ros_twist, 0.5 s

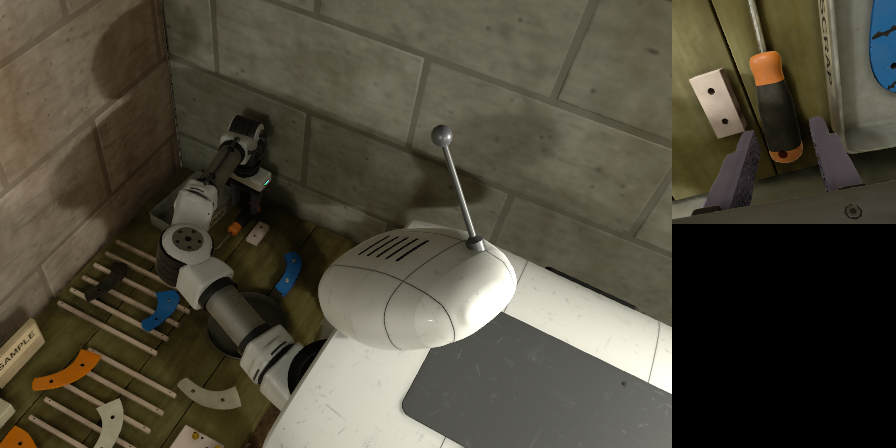R 697 -442 54, 2 0 -100, 100 -1 2, 42. Base. Camera 83 434 1237, 26 -60 -76, -87 -49 9

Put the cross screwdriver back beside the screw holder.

twist: {linear: {x: -0.032, y: 0.027, z: 0.096}, angular: {x: 0.00, y: 0.00, z: 0.00}}
gripper: {position: 0.042}
cmd_vel: {linear: {x: 0.000, y: 0.000}, angular: {z: 0.000}}
